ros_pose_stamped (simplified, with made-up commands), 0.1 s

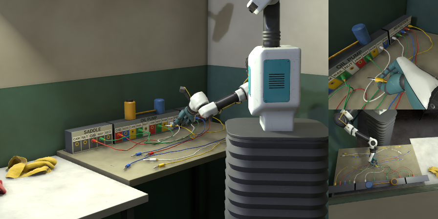R 397 -540 905, 70 -3 -71, -20 -97 -15, 2, tips 15 34 125, 16 58 126, 7 44 66, -10 42 58, -21 41 53. Base. Camera 237 1723 1442, 9 -98 -20, -100 -9 -1
pose: {position: {x: 0.3965, y: -0.5402, z: 0.9047}, orientation: {x: -0.917, y: 0.121, z: -0.378, w: 0.032}}
gripper: {position: 0.0022}
thumb: {thumb_x: 0.0152, thumb_y: 0.0340, thumb_z: 0.1249}
index: {index_x: 0.0157, index_y: 0.0582, index_z: 0.1262}
middle: {middle_x: 0.0066, middle_y: 0.0443, middle_z: 0.0657}
ring: {ring_x: -0.0101, ring_y: 0.0416, ring_z: 0.0584}
little: {little_x: -0.0214, little_y: 0.0409, little_z: 0.0530}
base: {forward: 0.0000, left: 0.0000, turn_left: 0.000}

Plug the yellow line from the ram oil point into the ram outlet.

pose: {position: {x: 0.3907, y: -0.5770, z: 0.9003}, orientation: {x: -0.903, y: 0.200, z: -0.381, w: 0.010}}
gripper: {position: 0.0000}
thumb: {thumb_x: 0.0160, thumb_y: 0.0415, thumb_z: 0.1228}
index: {index_x: 0.0168, index_y: 0.0510, index_z: 0.1240}
middle: {middle_x: 0.0065, middle_y: 0.0443, middle_z: 0.0656}
ring: {ring_x: -0.0103, ring_y: 0.0421, ring_z: 0.0579}
little: {little_x: -0.0210, little_y: 0.0409, little_z: 0.0526}
base: {forward: -0.0001, left: -0.0002, turn_left: 0.000}
